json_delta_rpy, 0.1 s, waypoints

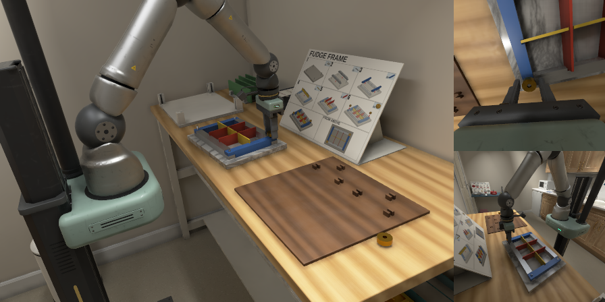R 549 84 58, 0 0 -100, 8 100 0, 38. Camera 32 -884 513, 31 85 -42, 91 -39 -12

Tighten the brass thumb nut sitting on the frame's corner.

{"arm": {"position": {"x": -0.1, "y": -0.3, "z": 0.4}, "rotation": {"roll": 0.0, "pitch": 0.0, "yaw": 1.1}}}
